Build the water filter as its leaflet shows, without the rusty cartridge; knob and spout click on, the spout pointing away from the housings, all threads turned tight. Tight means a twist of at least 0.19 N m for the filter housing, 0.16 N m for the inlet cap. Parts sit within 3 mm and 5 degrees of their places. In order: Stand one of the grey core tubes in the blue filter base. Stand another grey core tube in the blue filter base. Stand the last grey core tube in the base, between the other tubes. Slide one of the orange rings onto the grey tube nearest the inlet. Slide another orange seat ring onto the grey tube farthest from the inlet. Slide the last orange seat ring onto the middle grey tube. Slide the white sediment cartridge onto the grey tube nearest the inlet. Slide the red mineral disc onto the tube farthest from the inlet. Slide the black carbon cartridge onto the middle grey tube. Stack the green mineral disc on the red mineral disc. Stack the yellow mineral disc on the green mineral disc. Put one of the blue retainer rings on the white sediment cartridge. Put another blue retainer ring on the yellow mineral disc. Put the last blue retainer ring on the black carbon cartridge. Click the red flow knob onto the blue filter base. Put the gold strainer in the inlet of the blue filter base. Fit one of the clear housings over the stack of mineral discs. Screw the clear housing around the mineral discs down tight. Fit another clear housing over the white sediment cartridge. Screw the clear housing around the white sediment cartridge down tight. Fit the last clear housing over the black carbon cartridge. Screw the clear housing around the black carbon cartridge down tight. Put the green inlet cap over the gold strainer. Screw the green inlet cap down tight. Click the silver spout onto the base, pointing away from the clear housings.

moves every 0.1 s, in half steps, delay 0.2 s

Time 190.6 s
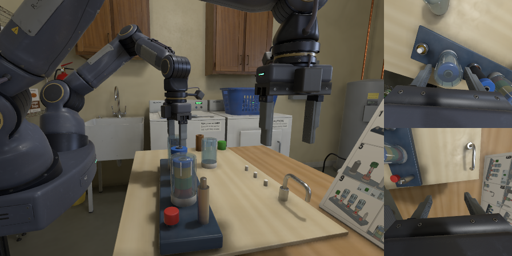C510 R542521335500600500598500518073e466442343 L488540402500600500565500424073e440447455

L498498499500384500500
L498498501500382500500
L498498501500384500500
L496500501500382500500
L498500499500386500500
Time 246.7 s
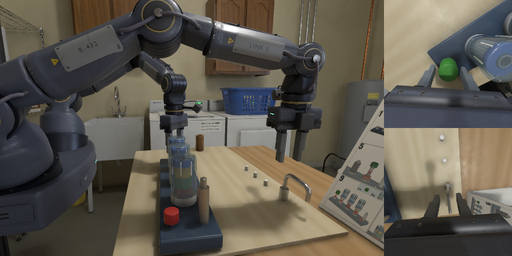C510 R559541368499600507598500518037e483467356 L484551423500600500453500412055e438457477

L498496499500408500500
L498498499500384500500
L498498499500382500500
L498498499500382500500
L498498499500380500500
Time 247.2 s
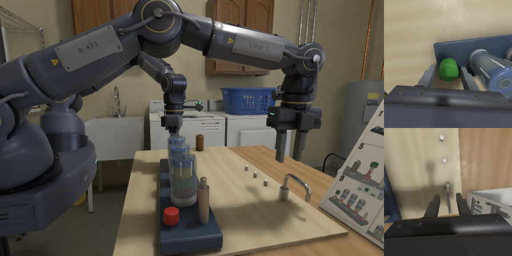C510 R559540368499600507598500518037e483467356 L484550423500600499517499401055e437453472

L498498499502380501500
L498500499500380500500
L498500499500378500500
L498498501500380500500e497484474
L498498499500378500500
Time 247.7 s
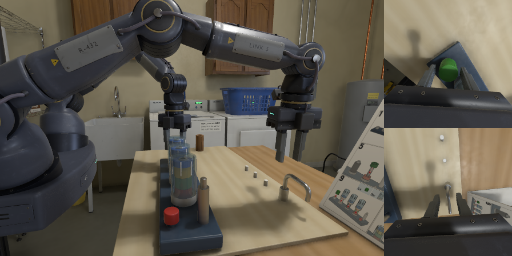C510 R559540368499600507598500518037e483467356 L484550423500600500595500468055e435446464

L498498499500378500500
L498498499500378500500
L498498501500378500500
L498498501500380500500
L498500499500382500500
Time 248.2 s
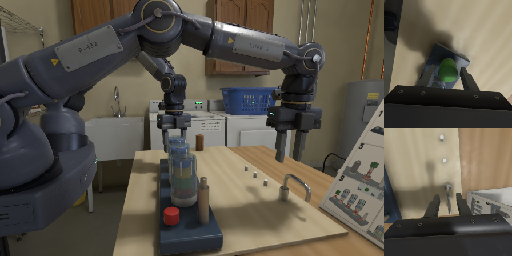C510 R559541368499600507598500518037e483467356 L484550423500600500572500570055e433441455

L498500499500380500500
L496498499500380500500
L498498499500380500500
L498498499500380500500
L498500501500378500500
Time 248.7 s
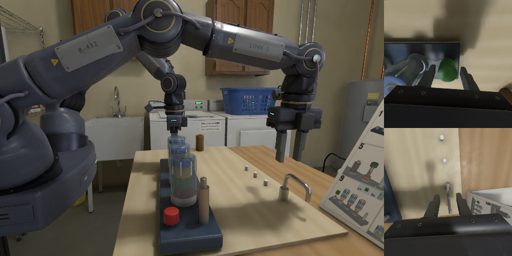C510 R559541368499600507598500518037e483467356 L484550422500600500473500596055e432437445

L498500501500382500500
L498498501500382500500
L498498499500382500500
L498498499500380500500
L498500499500380500500
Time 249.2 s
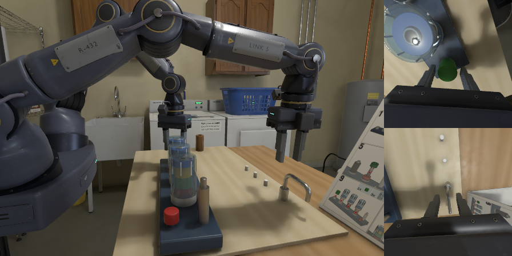C510 R559541368499600507598500518037e483467356 L484550423500600500402500521055e430435433

L498498499501380498500e496502457
L496498501501378498500
L496500501500378500500
L498500499500390500500
L500498500500430500500
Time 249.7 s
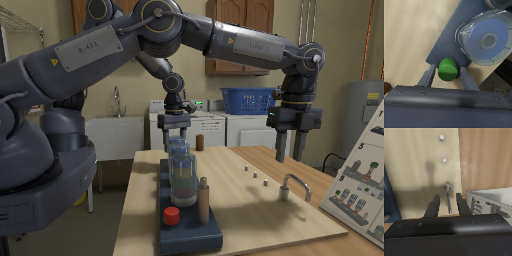C510 R559541368499600507598500518037e483467356 L484550423500600500436500423055e428436421

L498498501500474500500
L498500501500496500500
L498500501
L498498501500500500460
L498498501500500500460
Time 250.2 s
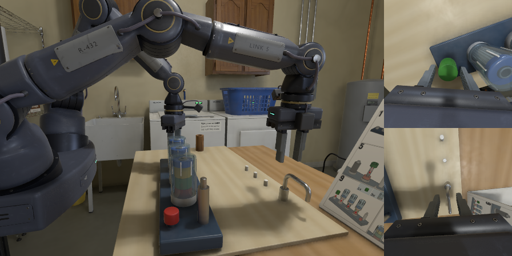C510 R559541368499600507598500518037e483467356 L484550423500600500474500403055e428437417

L498498501500502500460
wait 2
L498500499501500498460
L498500499501498498490
L498500499500500500490
L498500499500508500490
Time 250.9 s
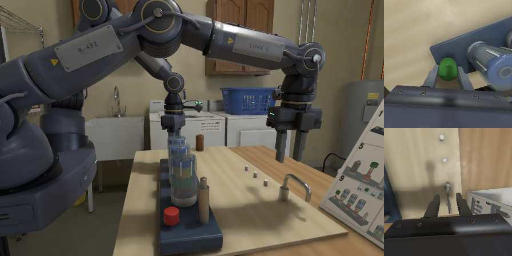C510 R559540368499600507598500518037e483467356 L484550423500600500473500404040e428436417

L498500499500548500500
L498502499500592500500
L498502499500616500500
L498502499500620500500
L498502499500620500500
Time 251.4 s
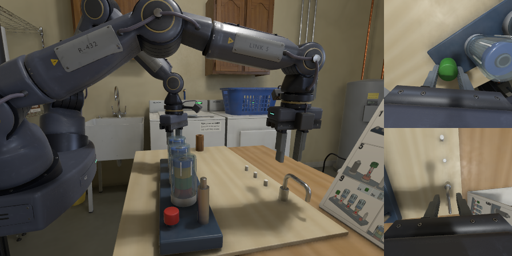C510 R559540368499600507598500518037e483467356 L484550423500600500435500424040e429436423

L498502499500622500500
L498502499500622500500
L496502499500622500500
L496502499500620500500
L496502499500622500500
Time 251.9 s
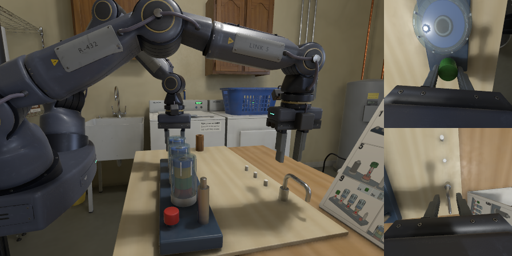C510 R559541368499600507598500518037e483467356 L484550423500600500402500521040e431436435

L496502499500620500500
L494502498500622500500e512514553
L494502500500622500500
L494502500500622500500
L494502500500620500500
